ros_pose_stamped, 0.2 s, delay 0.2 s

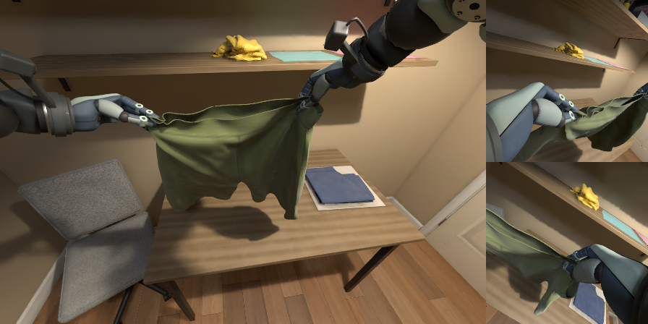R 480 -162 1362, 1 34 -94, 100 -1 1, 0, tips 19 56 96, 17 69 108, 4 34 103, -11 56 102. L 475 140 1365, 1 -91 -42, -100 0 -1, 0, tips 9 -33 105, 18 -41 105, 3 -43 107, -11 -39 102. Base. Head -5 38. Camera 138 -7 1514, 79 -7 -62, -8 -100 0
right_pose: {position: {x: 0.4797, y: -0.1616, z: 1.3622}, orientation: {x: -0.698, y: -0.695, z: -0.126, w: 0.120}}
right_gripper: {position: 0.0000}
right_thumb: {thumb_x: 0.0193, thumb_y: 0.0556, thumb_z: 0.0961}
right_index: {index_x: 0.0172, index_y: 0.0692, index_z: 0.1080}
right_middle: {middle_x: 0.0041, middle_y: 0.0344, middle_z: 0.1029}
right_ring: {ring_x: -0.0108, ring_y: 0.0557, ring_z: 0.1023}
left_pose: {position: {x: 0.4749, y: 0.1402, z: 1.3646}, orientation: {x: 0.593, y: -0.597, z: 0.386, w: 0.378}}
left_gripper: {position: 0.0000}
left_thumb: {thumb_x: 0.0093, thumb_y: -0.0325, thumb_z: 0.1047}
left_index: {index_x: 0.0182, index_y: -0.0405, index_z: 0.1050}
left_middle: {middle_x: 0.0031, middle_y: -0.0431, middle_z: 0.1069}
left_ring: {ring_x: -0.0108, ring_y: -0.0387, ring_z: 0.1022}
base: {forward: 0.0000, left: 0.0000, turn_left: 0.000}
head: {pan: -0.085, tilt: 0.662}

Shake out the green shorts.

right_pose: {position: {x: 0.4819, y: -0.1617, z: 1.3615}, orientation: {x: -0.699, y: -0.694, z: -0.126, w: 0.120}}
right_thumb: {thumb_x: 0.0162, thumb_y: 0.0642, thumb_z: 0.0900}
right_index: {index_x: 0.0173, index_y: 0.0643, index_z: 0.1081}
right_middle: {middle_x: 0.0042, middle_y: 0.0286, middle_z: 0.0993}
left_pose: {position: {x: 0.4772, y: 0.1406, z: 1.3637}, orientation: {x: 0.594, y: -0.596, z: 0.385, w: 0.379}}
left_thumb: {thumb_x: 0.0174, thumb_y: -0.0656, thumb_z: 0.0869}
left_index: {index_x: 0.0152, index_y: -0.0205, index_z: 0.0946}
left_middle: {middle_x: 0.0044, middle_y: -0.0305, middle_z: 0.0995}
left_ring: {ring_x: -0.0104, ring_y: -0.0387, ring_z: 0.1025}
